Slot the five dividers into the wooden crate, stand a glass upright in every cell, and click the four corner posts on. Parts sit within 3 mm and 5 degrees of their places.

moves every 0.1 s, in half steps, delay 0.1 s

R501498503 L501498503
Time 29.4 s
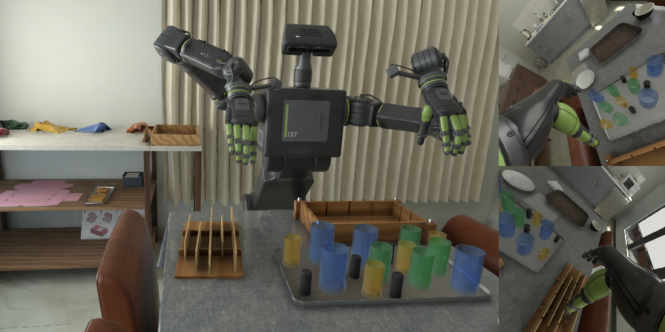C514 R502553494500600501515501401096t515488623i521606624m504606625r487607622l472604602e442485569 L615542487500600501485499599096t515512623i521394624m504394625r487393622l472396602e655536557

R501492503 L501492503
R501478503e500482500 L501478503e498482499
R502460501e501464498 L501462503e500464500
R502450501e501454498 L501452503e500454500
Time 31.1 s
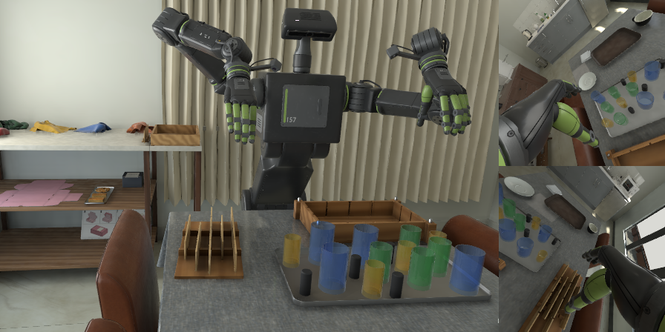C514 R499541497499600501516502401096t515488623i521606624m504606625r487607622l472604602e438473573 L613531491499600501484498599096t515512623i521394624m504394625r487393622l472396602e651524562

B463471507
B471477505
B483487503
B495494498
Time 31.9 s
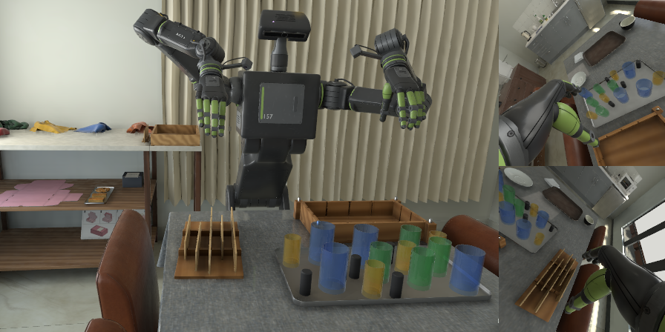C514 R479541512499600501514501401096t515488623i521606624m504606625r487607622l472604602e419473588 L593531504499600501486499599096t515512623i521394624m504394625r487393622l472396602e631524574

B493461438
B492457431
B492456427
B492455425
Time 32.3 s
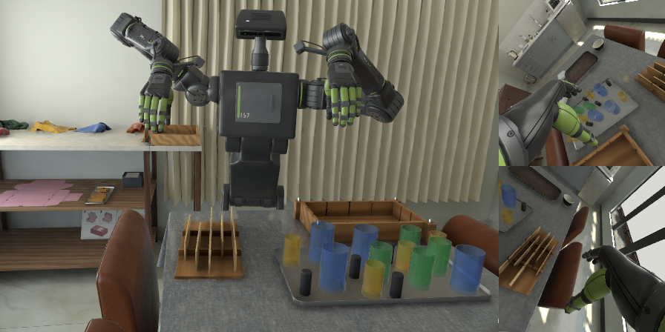C514 R439541525501600501496501400096t515488623i521606624m504606625r487607622l472604602e395473609 L549529496500600501504499600096t515512623i521394624m504394625r487393622l472396602e602524556

B492456428
B492459432
B493464439
B495469449
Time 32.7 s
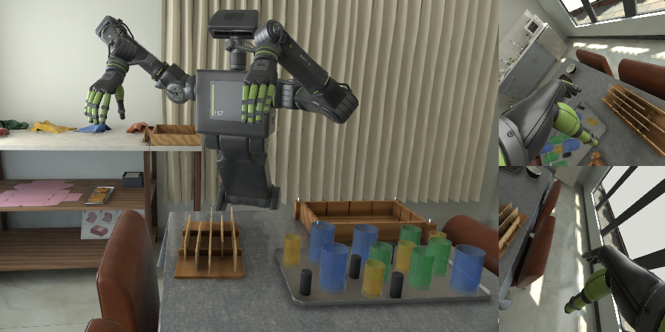C514 R397541547501600501475501403096t515488623i521606624m504606625r487607622l472604602e373473639 L499530496501600501525499597096t515512623i521394624m504394625r487393622l472396602e564524543

B497476462
B498485475
hold
hold
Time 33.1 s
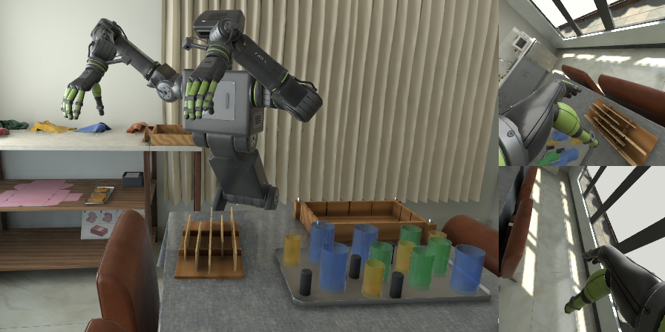C514 R376541564501600501463501407096t515488623i521606624m504606625r487607622l472604602e364472658 L471530501501600501537499593096t515512623i521394624m504394625r487393622l472396602e541524540

hold
hold
hold
hold
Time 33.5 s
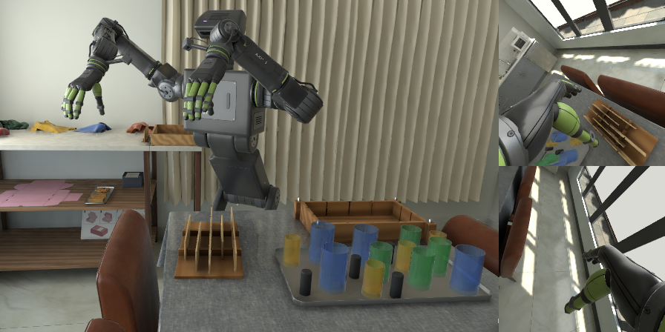C514 R377541564500600501463501407096t515488623i521606624m504606625r487607622l472604602e364473658 L472530500500600501537499593096t515512623i521394624m504394625r487393622l472396602e541524540

hold
hold
hold
hold
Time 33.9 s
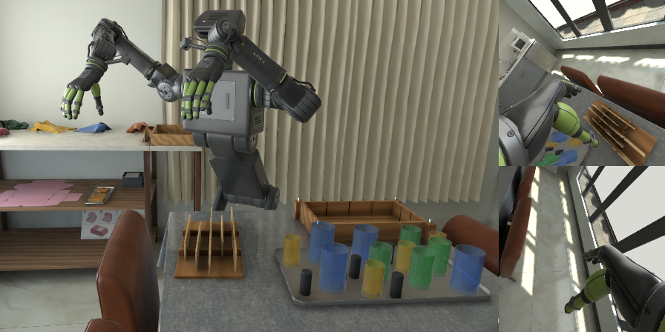C514 R376541564501600501463501407096t515488623i521606624m504606625r487607622l472604602e364473658 L471530500501600501537499593096t515512623i521394624m504394625r487393622l472396602e540524540

Li501500500r500507501l500501500
Li502500500m501500500r500533498l502518507
Lm502500500r502561474l505549500
Li502500500r502553453l507561474
